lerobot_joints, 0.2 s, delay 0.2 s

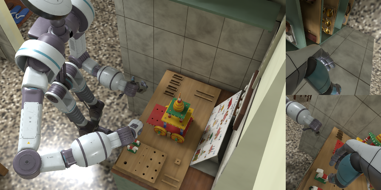R joints 70 72 -76 117 101 -52 -46, 511 -256 987, 1 0 -100, 18 98 0, 23, tips 21 37 153, 34 80 155, 9 80 154. L joints -4 2 -17 107 132 100 156, 332 275 711, -44 83 -34, -71 -9 70, 56, tips 22 -19 153, 30 -96 155, 6 -96 154. Torso joints 557. Base. Camera 834 -949 2585, -19 50 -84, 95 31 -3
{"right_j1.pos": 69.7, "right_j2.pos": 72.0, "right_j3.pos": -76.0, "right_j4.pos": 116.8, "right_j5.pos": 100.7, "right_j6.pos": -51.7, "right_j7.pos": -45.8, "right_grip.pos": 19, "right_thumb_x.pos": 20.8, "right_thumb_y.pos": 36.6, "right_thumb_z.pos": 152.8, "right_index_x.pos": 33.8, "right_index_y.pos": 79.8, "right_index_z.pos": 154.5, "right_middle_x.pos": 8.9, "right_middle_y.pos": 79.6, "right_middle_z.pos": 154.1, "left_j1.pos": -4.0, "left_j2.pos": 2.4, "left_j3.pos": -16.7, "left_j4.pos": 106.6, "left_j5.pos": 132.5, "left_j6.pos": 99.5, "left_j7.pos": 156.3, "left_grip.pos": 47, "left_thumb_x.pos": 21.5, "left_thumb_y.pos": -19.3, "left_thumb_z.pos": 153.4, "left_index_x.pos": 29.6, "left_index_y.pos": -95.7, "left_index_z.pos": 154.9, "left_middle_x.pos": 6.2, "left_middle_y.pos": -96.3, "left_middle_z.pos": 154.5, "t1.pos": 556.6, "forward.pos": 0.0, "left.pos": 0.0, "turn_left.pos": 0.0}

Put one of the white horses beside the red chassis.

{"right_j1.pos": 68.3, "right_j2.pos": 70.8, "right_j3.pos": -76.4, "right_j4.pos": 114.8, "right_j5.pos": 101.7, "right_j6.pos": -52.3, "right_j7.pos": -49.7, "right_grip.pos": 19, "right_thumb_x.pos": 20.9, "right_thumb_y.pos": 36.4, "right_thumb_z.pos": 152.8, "right_index_x.pos": 33.8, "right_index_y.pos": 79.9, "right_index_z.pos": 154.5, "right_middle_x.pos": 8.9, "right_middle_y.pos": 79.7, "right_middle_z.pos": 154.0, "left_j1.pos": -4.0, "left_j2.pos": 2.4, "left_j3.pos": -16.7, "left_j4.pos": 106.5, "left_j5.pos": 132.4, "left_j6.pos": 99.5, "left_j7.pos": 156.3, "left_grip.pos": 47, "left_thumb_x.pos": 21.6, "left_thumb_y.pos": -19.5, "left_thumb_z.pos": 153.4, "left_index_x.pos": 29.6, "left_index_y.pos": -95.8, "left_index_z.pos": 154.8, "left_middle_x.pos": 6.2, "left_middle_y.pos": -96.4, "left_middle_z.pos": 154.5, "t1.pos": 556.7, "forward.pos": 0.0, "left.pos": 0.0, "turn_left.pos": 0.0}
